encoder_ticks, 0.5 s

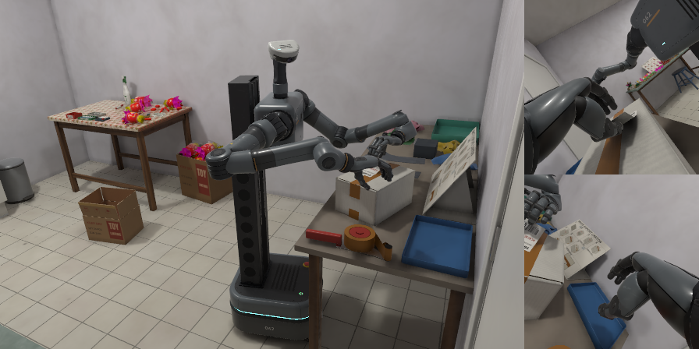R joints -51 67 51 139 98 -32 -13, 448 -369 243, 45 21 -87, 79 37 49, 52, tips 17 12 123, 27 81 125, 6 81 124, -16 81 121. L joints 41 18 -19 90 117 -95 -61, 452 -56 202, -40 -56 -73, 42 60 -68, 26, tips 18 -25 123, 25 -67 124, 6 -67 124, -17 -100 121. Torso joints 583. Base. Camera 383 -1630 820, -24 88 -40, 97 24 -5
1469,2812,2623,3626,3161,1679,1895,52,17,12,123,27,81,125,6,81,124,-16,81,121,2514,2257,1827,3076,3376,965,1356,26,18,-25,123,25,-67,124,6,-67,124,-17,-100,121,583,0,0,2048

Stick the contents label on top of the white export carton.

1469,2812,2623,3626,3162,1679,1894,52,17,12,123,27,81,124,6,80,124,-15,80,121,2587,2311,1725,3173,3249,983,1434,82,16,12,119,27,-88,124,6,-88,124,-18,-107,121,583,0,0,2048
